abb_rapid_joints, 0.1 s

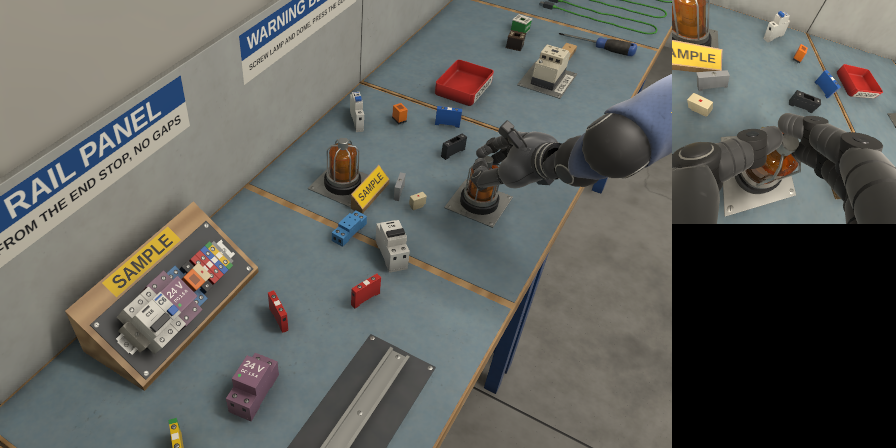R joints 147 23 -124 131 -68 -17 -98, 739 -104 117, 80 -10 -59, 15 -92 37, 3, tips 0 -13 174, 15 4 175, -15 21 178. Torso joints 396. Base. Camera 53 638 903, 61 -37 -70, -51 -86 0
MoveAbsJ [146.9,22.5,-124.0,131.0,-68.2,-16.7,-98.0], vmax, fine, tool0;
g_MoveTo 2.5;
Set_thumb [0.0,-12.7,174.0];
Set_index [15.2,3.6,175.3];
Set_middle [-15.2,21.0,178.1];
Set_torso [396.2];
Set_base [0.0,0.0,0.0];

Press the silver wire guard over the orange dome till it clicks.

MoveAbsJ [146.0,23.1,-124.5,131.2,-67.5,-17.1,-98.6], vmax, fine, tool0;
g_MoveTo 1.0;
Set_thumb [0.0,-14.2,175.0];
Set_index [15.2,7.0,176.8];
Set_middle [-15.2,11.6,176.9];
Set_torso [394.4];
